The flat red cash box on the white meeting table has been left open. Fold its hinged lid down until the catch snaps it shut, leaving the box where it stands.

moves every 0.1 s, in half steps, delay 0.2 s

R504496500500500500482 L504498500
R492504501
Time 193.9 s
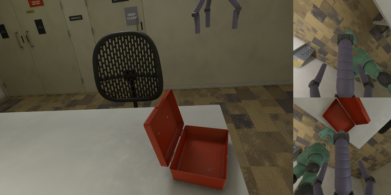C525 R548523405500600500414500552102e633479398 L626540262500600500414500552102e706487298

R471518504500498500500
R444536507500494500500
R423550508500492500500
R410560509500492500500
R407564508501492502500 L503496503
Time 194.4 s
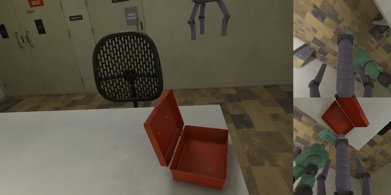C525 R539528406500600500413500549084e625481398 L626540261500600500414500552102e706487298

R409568508501492502500
R414570508501490502500
R416574507499490503500
R420578507499492503500
R424586507501492502500
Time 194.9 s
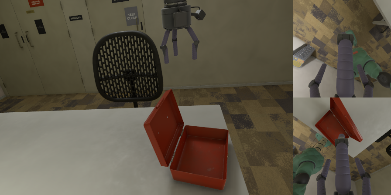C525 R518544407501600500410501543084e605490399 L626540262500600500414500552102e706486298

R431590507501492502500
R445586505501492502500
R462574504499494503500
R479550503499496503500
hold
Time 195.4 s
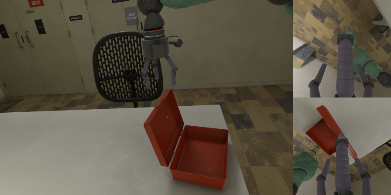C525 R503563408501600500408501538084e591500399 L626540262500600500414500552102e706486298

hold
R503498501
hold
hold
hold
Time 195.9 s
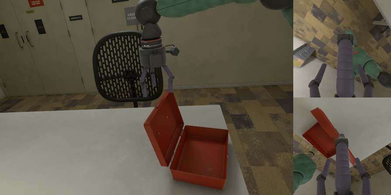C525 R502567409500600500407500537084e590502399 L626540262500600500414500552102e706486298

R505494502
R508492503
hold
R507494501
hold
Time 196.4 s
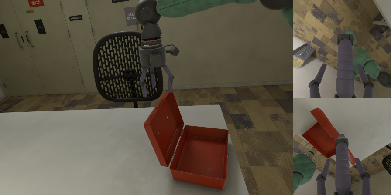C525 R502567409500600500407500537084e590501399 L626540262500600500414500552102e706486298

hold
R496518500
R487542501502498499500
R487566501
R490576502
R498576501
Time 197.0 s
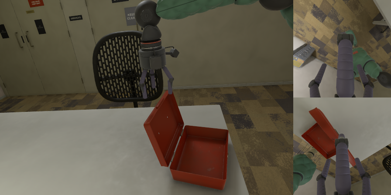C525 R501571409500600500407500537084e587504399 L626540262500600500414500552102e706486298

R504570500
R516554497
R525536493
R535510489
R540492487
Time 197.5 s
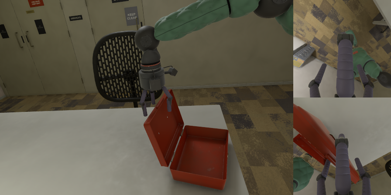C525 R501587409500600501407500536084e586505400 L626540262500600500414500552102e706486298

R544478485
R545476484
R549474483
R551476482
R555478480
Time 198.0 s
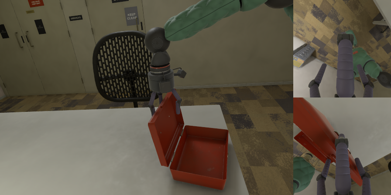C525 R509586405500600501407500537084e594499399 L626540262500600500414500552102e706486298

R559484480
R561494479500500504500
R563504479501500508500
R565514478505500515500
R564522476510500522500
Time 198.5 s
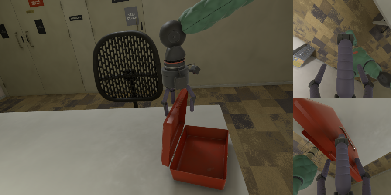C525 R520583401498600501407498537084e605491398 L626540262500600500414500552102e706486298

R565528478512500527500
R565532478515500533500
R563540479514500536500
R559544480514500537500
R553546481513498534500
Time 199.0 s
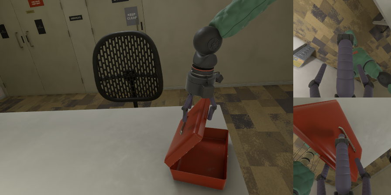C525 R534590396479597510409477536084e623484398 L626540262500600500414500552102e706486298

R546546482510498533500
R541548484509498531500
R539550485511500530500e540544496
R536548486509500525500
R532546488505500517500
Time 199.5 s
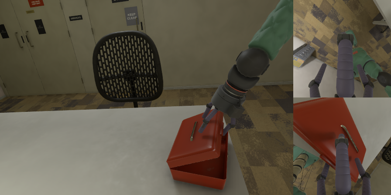C525 R544601392456588518418452532084e633487398 L626540262500600500414500552102e706487298

R530540489502500510500
R530534489
R527528492
R525528493
R520528496
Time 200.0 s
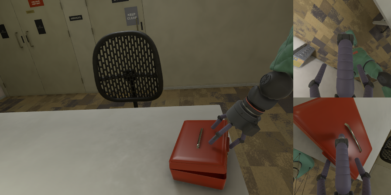C525 R550611389447582521424442530084e637495396 L626540262500600500414500552102e706487298

R514530496
R508524499
hold
hold
hold
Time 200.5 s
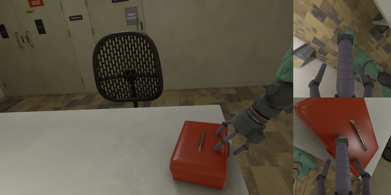C525 R552615388446581522425441530085e637498396 L627540262500600500414500552102e706487298

R505504502
R507492501
R507468501497498493500
R508440499497500488516
R510418498495500483500e514438518
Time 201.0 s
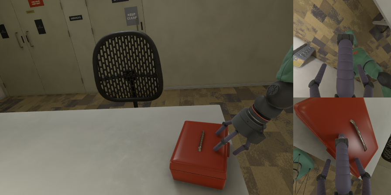C525 R553615388446582521424442530084e637497396 L626540262500600500414500552102e705487298

R514412496492500477500e517438519
R514412498489500476500
R514418496489500474500
R511438495490500478500
R506464495
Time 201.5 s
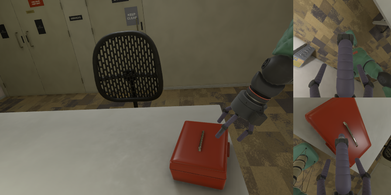C525 R554598388458589517417454533095e642484400 L626540262500600500414500552102e706487298

R505484498
hold
hold
hold
hold
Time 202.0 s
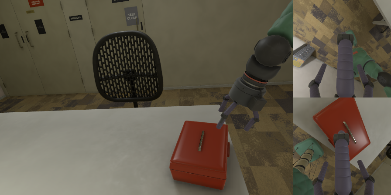C525 R555593387465593514414462534100e643483400 L626540262500600500414500552102e706487298

hold
hold
hold
hold
hold
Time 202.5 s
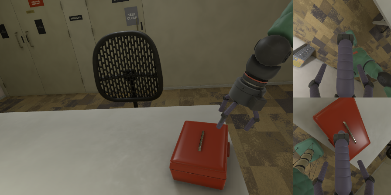C525 R555592387465593514414462534100e643483400 L626540262500600500414500552102e706487298

hold
hold
hold
hold
hold
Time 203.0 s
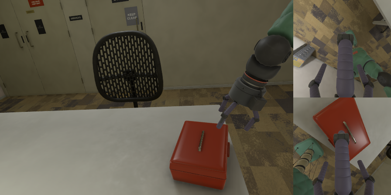C525 R555592387465593514414462534100e643483400 L626540262500600500414500552102e706487298

done
